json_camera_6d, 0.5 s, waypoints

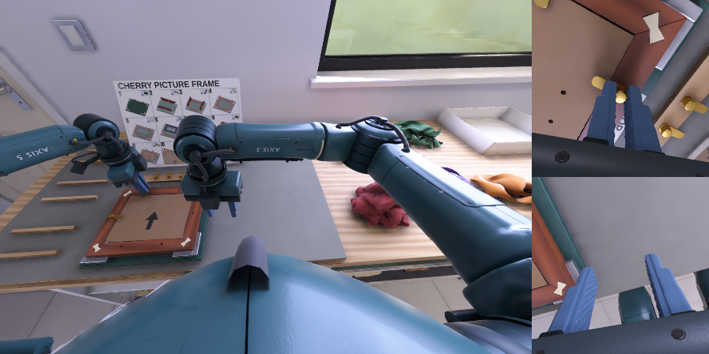R -106 83 432, 0 67 74, 100 2 -2, 46. L -381 34 553, -1 67 74, -32 -70 64, 10. Base. Head -4 48. Camera 1320, 0 -67 -74
{"right": {"position": [-0.106, 0.083, 0.432], "rotation": [0.026, -0.738, 0.675, 1.000, 0.017, -0.020], "gripper": 0.046}, "left": {"position": [-0.381, 0.034, 0.553], "rotation": [-0.948, 0.230, -0.219, -0.318, -0.702, 0.637], "gripper": 0.010}, "base": [0.000, 0.000, 0.000], "head": [-0.068, 0.834]}

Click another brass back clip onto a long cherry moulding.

{"right": {"position": [-0.107, 0.084, 0.432], "rotation": [0.018, -0.738, 0.675, 1.000, 0.011, -0.014], "gripper": 0.046}, "left": {"position": [-0.381, 0.038, 0.557], "rotation": [-0.946, 0.235, -0.221, -0.323, -0.705, 0.631], "gripper": 0.000}, "base": [0.000, 0.000, 0.000], "head": [-0.068, 0.834]}
